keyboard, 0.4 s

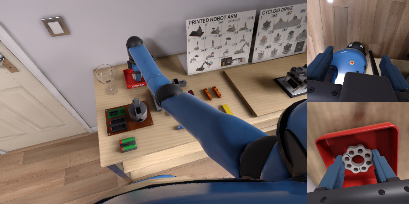R -95 655 617, -4 99 10, 25 10 -96, 54. L -548 746 -140, -1 100 0, -18 0 98, 94. Base. Head -15 57. Camera 1538, 0 84 55, 100 0 0

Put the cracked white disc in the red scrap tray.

R> d1 f5 s1 x9
